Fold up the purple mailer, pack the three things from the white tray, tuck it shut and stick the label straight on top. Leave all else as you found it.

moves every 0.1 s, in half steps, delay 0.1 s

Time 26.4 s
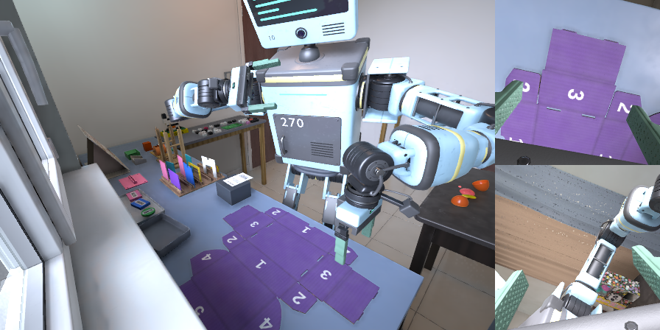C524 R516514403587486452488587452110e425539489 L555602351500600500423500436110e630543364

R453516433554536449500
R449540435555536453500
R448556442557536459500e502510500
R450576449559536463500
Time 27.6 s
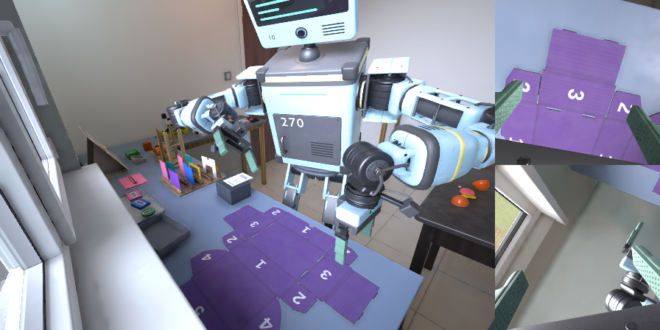C524 R489563386522544413562563548110e425545490 L555602351500600500423500436110e630543364

R487598570557520498500
R488588576555518500500
R491578580554514503500e502506498
R493566581550510503500e503508497
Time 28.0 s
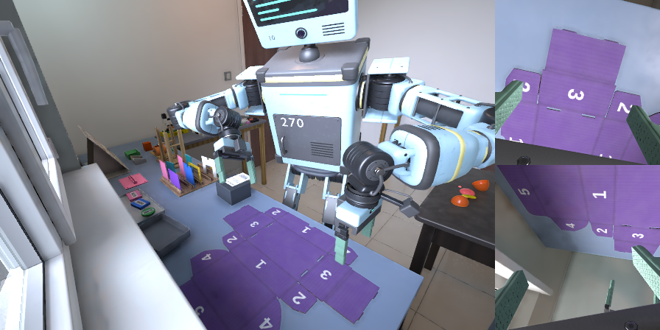C524 R486584401512577437572537559110e425546490 L555602351500600500423500436110e630543364

R493556581548510504500e502506498
R494544577544508505500
R496536575540506506500
R495528569534504505500
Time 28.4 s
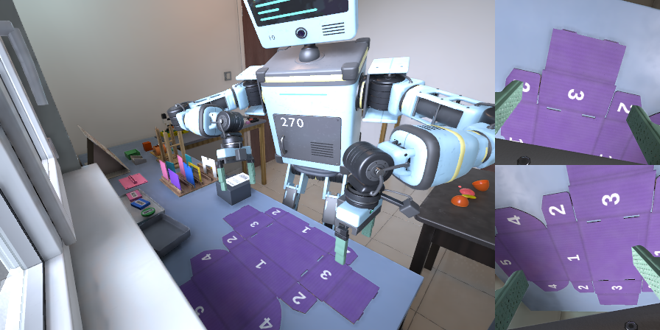C524 R485596418506594467576517563110e426547490 L555602351500600500423500436110e630543364

R495522561530504506500
R495516552528502504500
R497510544523500503500
R496508536517500504500e502508500
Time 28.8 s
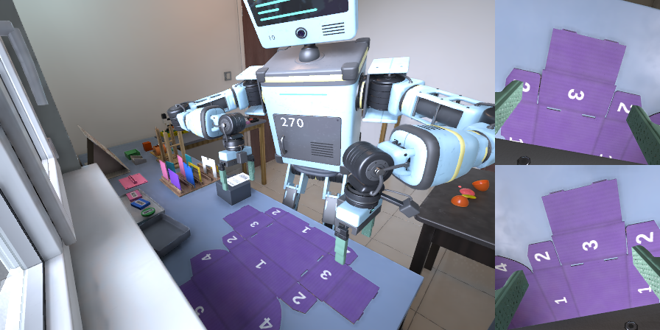C524 R484601431502599489577506564110e426547490 L555602351500600500423500436110e630543364

R496506528513500503500
R498504519511500502500
R500500508
R501500504 L500500500
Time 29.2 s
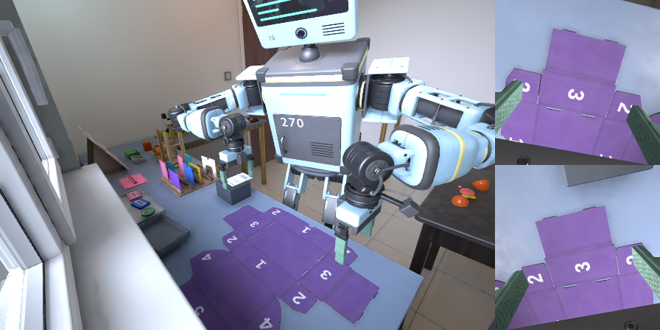C524 R483602438500600499577500564110e426548490 L555602351500600500423500436110e630543364

hold
hold
R500500498500502500480 L500500502500500500480
hold
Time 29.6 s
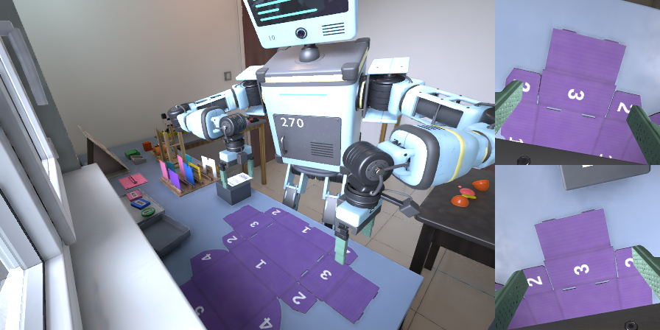C524 R483602438500600500577500564110e426548490 L555602351500600500423500436110e630543364

L500500500
hold
hold
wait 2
R517516468495500497510 L505518540500498500466
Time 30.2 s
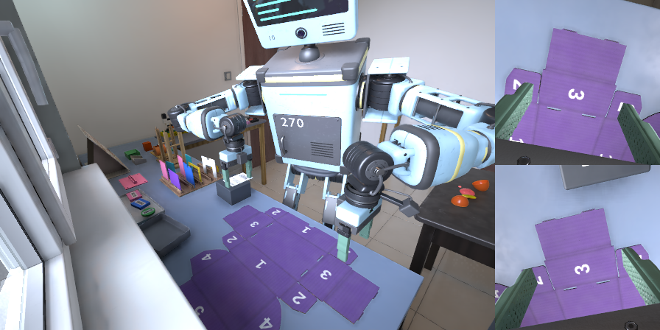C524 R483602438500600500577500563090e426548489 L555602352500600500423500436090e630543364

R535534433490500492500 L511538579500496500500
R542542419487500488500 L515550597502494500500
R542540419485500489500 L513548596502494500500
R540540422485500489500 L511548598
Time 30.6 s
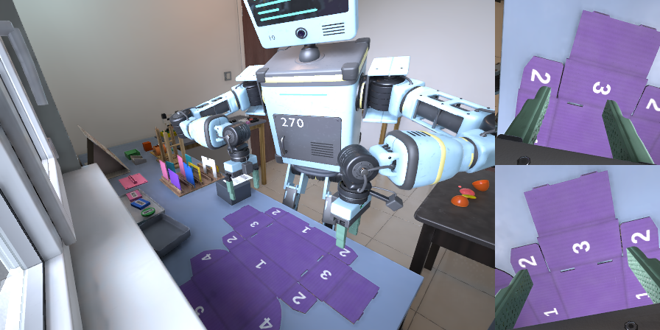C524 R490609425506600493577500563100e430553482 L557610367500600500425501434056e633546365

R540540422487500488500 L511546598500496500500
R540540420487500488500 L513546596500494500500
R540538420485500489500e534526460 L512546594502494500500
R542540419485500489500 L513548596502496498500
